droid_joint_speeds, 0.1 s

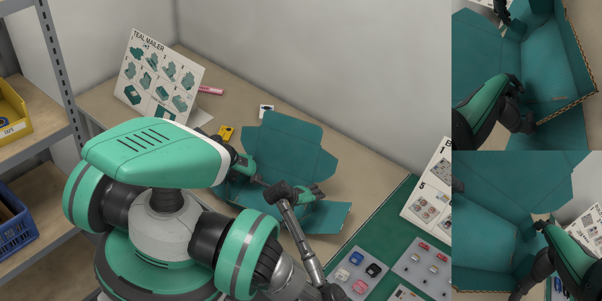R joints 22 39 -34 128 3 -97 55, 451 -206 64, 5 -15 -99, 95 -28 9, 96, tips 15 -34 108, 21 128 109, 6 130 109, -12 129 106, -30 123 86. L joints 51 29 -58 98 45 -64 -15, 519 18 29, 22 17 -96, -41 91 7, 28, tips 16 -17 107, 16 -76 107, 6 -43 74, -10 -40 67, -21 -40 59. Torso joints 253. Base. Camera -517 -415 1269, 64 31 -70, 44 -90 0

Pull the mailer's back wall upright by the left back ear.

[0.00, 0.00, 0.00, 0.00, 0.00, 0.00, 0.00, 0.00, 0.000, 0.000, 0.000, 0.000, 0.000, 0.000, -0.013, -0.003, 0.003, 0.000, 0.000, 0.000, 0.000, 0.000, 0.000, 0.06, 0.01, 0.04, 0.08, 0.05, -0.11, 0.02, 0.71, 0.000, 0.000, 0.000, 0.000, 0.000, 0.000, 0.000, 0.000, 0.000, 0.000, 0.000, 0.000, 0.000, 0.000, 0.000, 0.000, 0.000, 0.000, 0.00]
